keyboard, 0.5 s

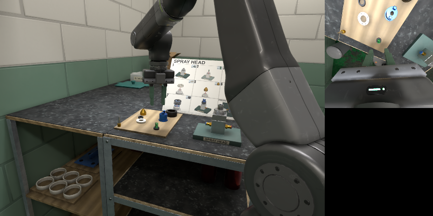R -12 203 732, 0 100 0, 97 0 24, 32. Base. Camera 1237, 1 30 96, 100 -3 0

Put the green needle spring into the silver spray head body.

> f8 w1
